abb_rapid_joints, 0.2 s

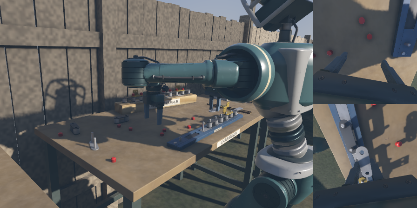R joints 92 42 -100 114 -92 82 -27, 399 -146 95, -1 -1 -100, 99 16 -2, 29. L joints 88 55 -96 107 -93 83 -41, 443 248 93, 1 -1 -100, -100 6 -1, 92. Torso joints 419. Base. Camera -334 850 417, 76 -60 -25, -62 -79 3
T_ROB_R: MoveAbsJ [91.9,41.9,-100.1,114.4,-91.7,82.1,-27.1], vmax, fine, tool0;
T_ROB_R: g_MoveTo 29.0;
T_ROB_L: MoveAbsJ [88.2,55.1,-95.7,107.1,-93.1,83.0,-41.3], vmax, fine, tool0;
T_ROB_L: g_MoveTo 92.1;
Set_torso [419.0];
Set_base [0.0,0.0,0.0];

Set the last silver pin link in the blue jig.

T_ROB_R: MoveAbsJ [91.2,40.9,-100.2,114.0,-92.4,81.5,-26.2], vmax, fine, tool0;
T_ROB_R: g_MoveTo 0.4;
T_ROB_L: MoveAbsJ [87.8,60.2,-95.1,101.4,-92.8,83.1,-55.1], vmax, fine, tool0;
Set_base [0.1,-0.2,0.0];
